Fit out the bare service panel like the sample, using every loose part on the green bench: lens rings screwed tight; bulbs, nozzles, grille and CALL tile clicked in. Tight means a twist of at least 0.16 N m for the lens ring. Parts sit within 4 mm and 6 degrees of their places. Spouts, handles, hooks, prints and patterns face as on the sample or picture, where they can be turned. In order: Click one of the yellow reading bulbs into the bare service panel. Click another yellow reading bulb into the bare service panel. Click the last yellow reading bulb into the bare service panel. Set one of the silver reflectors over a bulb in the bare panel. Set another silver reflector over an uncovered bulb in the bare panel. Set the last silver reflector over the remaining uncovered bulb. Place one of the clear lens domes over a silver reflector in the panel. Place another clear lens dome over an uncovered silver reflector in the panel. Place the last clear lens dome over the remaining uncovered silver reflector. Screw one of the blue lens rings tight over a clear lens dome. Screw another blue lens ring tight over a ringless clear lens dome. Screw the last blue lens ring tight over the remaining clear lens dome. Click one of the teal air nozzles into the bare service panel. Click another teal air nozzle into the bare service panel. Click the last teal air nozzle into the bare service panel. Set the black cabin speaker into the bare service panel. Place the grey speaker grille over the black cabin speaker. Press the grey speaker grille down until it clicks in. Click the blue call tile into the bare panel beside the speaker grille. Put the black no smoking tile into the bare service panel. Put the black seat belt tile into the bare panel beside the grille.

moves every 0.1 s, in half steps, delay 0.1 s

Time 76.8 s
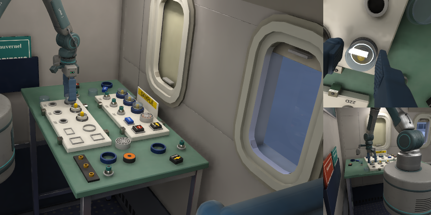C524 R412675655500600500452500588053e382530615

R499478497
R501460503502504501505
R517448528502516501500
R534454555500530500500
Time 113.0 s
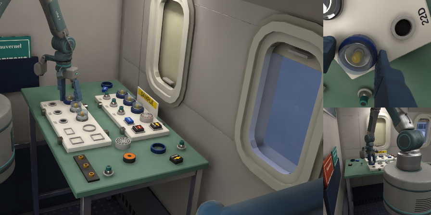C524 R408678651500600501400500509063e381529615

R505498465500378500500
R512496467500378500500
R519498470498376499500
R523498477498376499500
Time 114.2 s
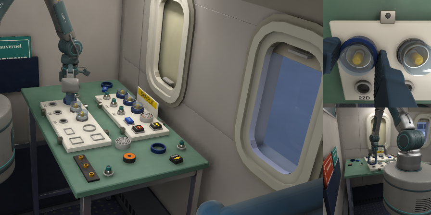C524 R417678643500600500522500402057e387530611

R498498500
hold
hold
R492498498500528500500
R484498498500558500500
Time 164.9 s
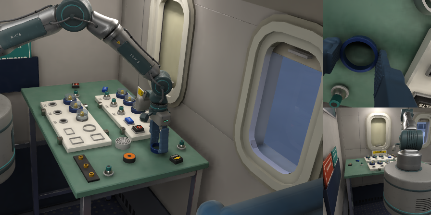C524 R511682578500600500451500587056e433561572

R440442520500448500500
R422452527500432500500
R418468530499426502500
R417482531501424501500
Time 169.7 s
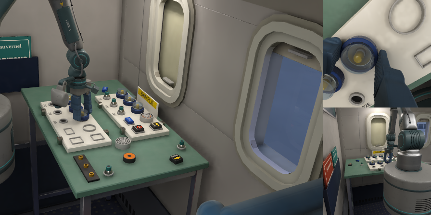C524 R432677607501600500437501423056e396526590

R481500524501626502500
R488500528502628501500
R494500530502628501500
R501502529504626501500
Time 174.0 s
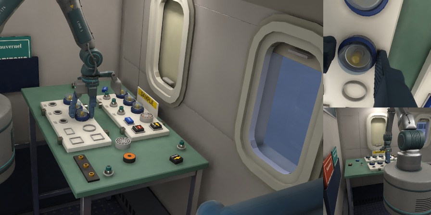C524 R442678617500600500582500558063e401531595

R473496519502378501500
R468498511501378502500
R465498505502378499500
R464498495502376500500
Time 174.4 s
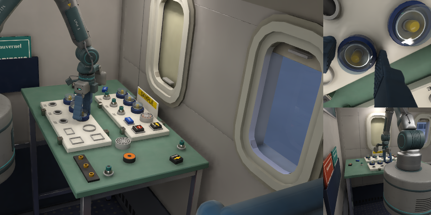C524 R437678620500600500511500599063e398530597

R468496490500376500500
R471496483500376502500
R472498478499378502500
R479498472502378501500
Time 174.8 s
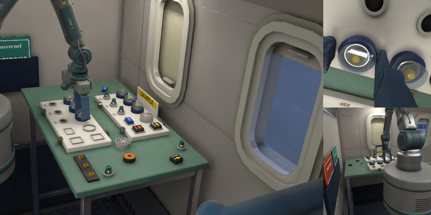C524 R430678618500600500432500573063e395528596

R484498469500378500500
R492498468500376500500
R499498469500376500500
R506498467500376500500
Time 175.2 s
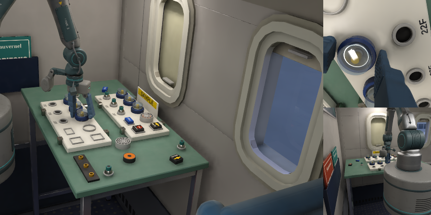C524 R428678612500600500400500497063e395526593

R511498467500376500500
R517498472500376500500
R521498478498382499500
R521498484499400499500
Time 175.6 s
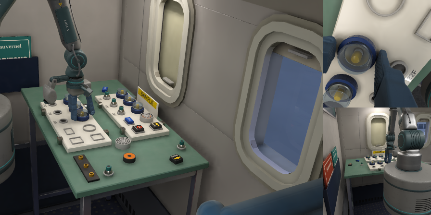C524 R431678606500600501437500423063e397527589

R516498492499422498497
R513498499500448500500
R509498501500466500489
R505498503500484500500
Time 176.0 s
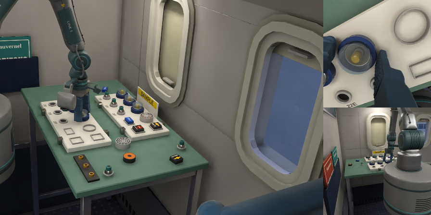C524 R434678605500600500481500402057e399527589

hold
R498498500
hold
hold
R492498501500526500500
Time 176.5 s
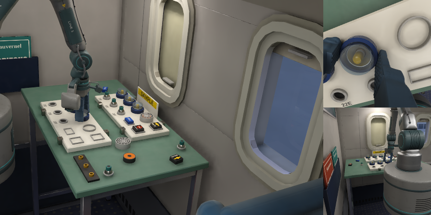C524 R435678605500600500486500401057e399527589

R484498504500556500500
R477498509500590498500
R475498514500610500500
R477498521501622502500
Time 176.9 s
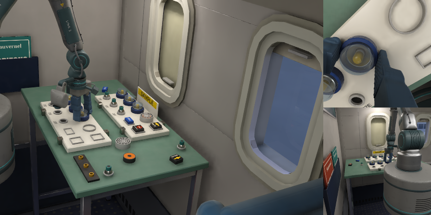C524 R431678607501600500436500423057e397526590

R482498525501626502500
R488498528502626501500
R494498530502626501500
R501498531504626501500
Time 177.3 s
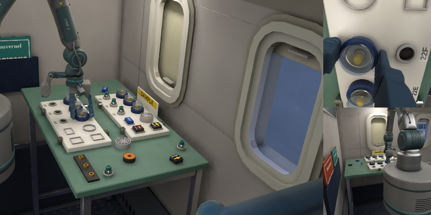C524 R429678612500600499400500499057e395527594

R508498530504626500500
R514498528502626500500
R520498524502626499500
R526498518502626499500
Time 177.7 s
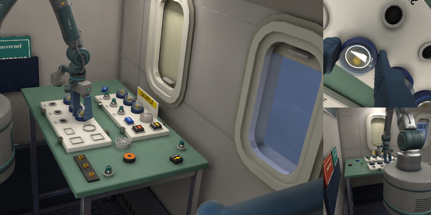C524 R431678617499600499435500576057e396528597

R529498512503624497500
R531498505502624496500
R532498498501626496500
R531498492498626498500
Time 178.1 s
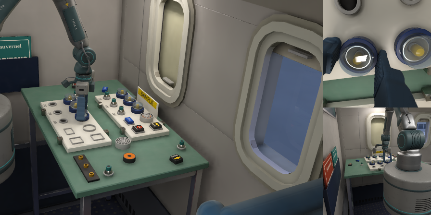C524 R437678619499600500516500599057e399530597

R528498485498626498500
R523498478499624498500
R521498474499624498500
R513498468496624499500
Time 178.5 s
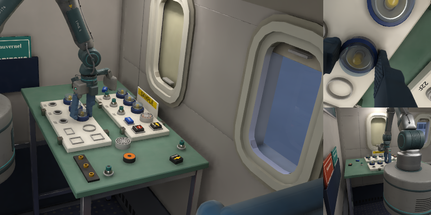C524 R442678616499600501586500551057e401531594

R508498467496622500500
R501498471496604499500
R496498477498580500500
R497498486498544500500
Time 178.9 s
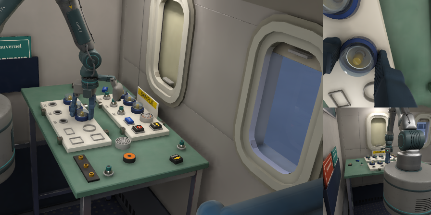C524 R443678611500600501598500481057e402530592

R497498493
hold
hold
R497498497500498500510
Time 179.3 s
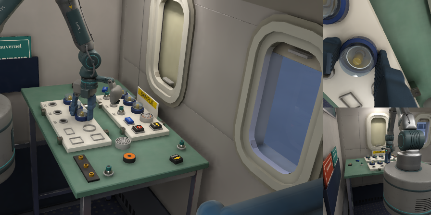C524 R443678611500600500596500473057e402530591

R497498497500498500507
hold
hold
R499498504500486500500
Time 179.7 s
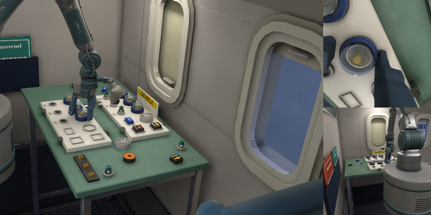C524 R443678610500600500596500474064e402530591

R505498509500462500500
R505498519500430500500
R500498526500400500500
R491498530500382500500
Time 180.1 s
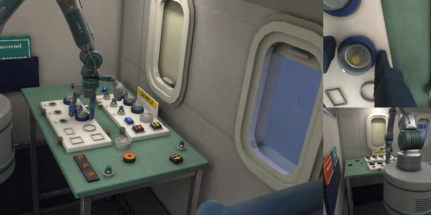C524 R443679614500600500599500517064e402531593

R485498528500378500500
R479498526500378500500
R474496521502378501500
R470496515501376501500
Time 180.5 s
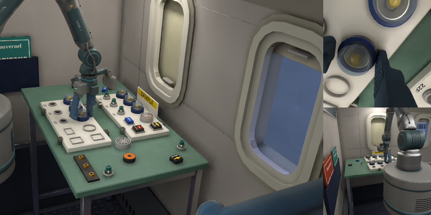C524 R440679619500600499553500585064e400531596

R469496507503376501500
R466498501502376499500
R467498494500378500500
R467498487500378500500
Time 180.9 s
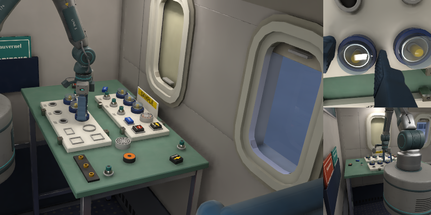C524 R433678620501600500470500595064e397529597

R471498480499378502500
R475498475499376502500
R481498473500376500500
R488498469501378502500
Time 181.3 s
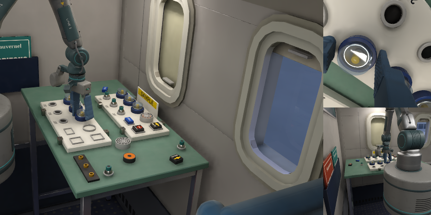C524 R429678615500600500408500540064e395527595

R492498466501378502500
R501498467500376500500
R508498468500376500500
R513498470500376500500
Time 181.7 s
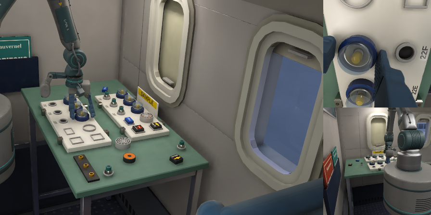C524 R429679609500600501409500458064e396526592

R519498474500376500500
R520498480498388499500
R521498488499410498500
R516498496499434498497
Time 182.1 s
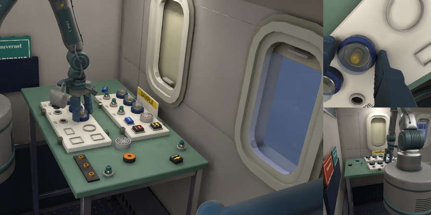C524 R433679605500600500464500407064e398527589

R511498500500454500500
R505498503500472500490
hold
hold
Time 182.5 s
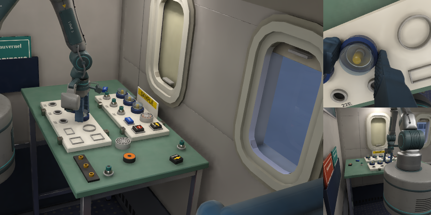C524 R435679605499600500486500401057e399528589

hold
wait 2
R494498503500528498500
R486498504500558498500
R480498510500590498500
